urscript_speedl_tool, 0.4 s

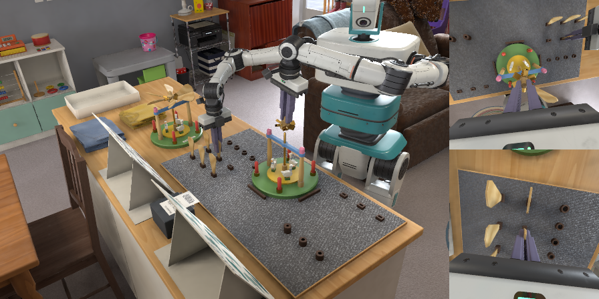R -89 822 1358, 0 100 0, 83 0 56, 3. L 168 611 1189, -3 99 16, -56 -14 82, 15. Base. Camera 889, -4 52 85, 100 7 0

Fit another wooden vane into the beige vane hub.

speedl(in_tool([-0.012, 0.007, -0.105, -0.10, -0.14, 0.09]), a=5) # right
rq_move(255) # right
speedl(in_tool([0.000, 0.000, 0.000, 0.00, 0.00, 0.00]), a=5) # left
rq_move(254) # left
set_base([0.000, 0.000, 0.000])
